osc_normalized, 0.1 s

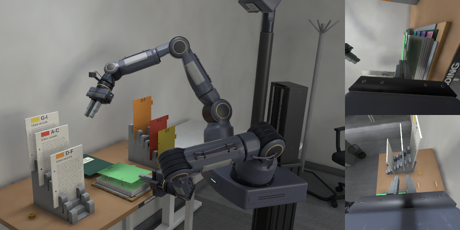R 628 -255 347, 51 43 -75, 62 -78 -2, 18. L 418 -160 77, 62 -78 -6, -3 4 -100, 0. Base. Camera 718 1175 746, -29 -92 -27, -95 29 4

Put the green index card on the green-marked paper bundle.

[0.129, 0.010, 0.057, 0.015, -0.010, 0.000, 0.67, 0.001, 0.001, -0.015, 0.000, 0.000, 0.000, 0.99, 0.000, 0.000, 0.000]
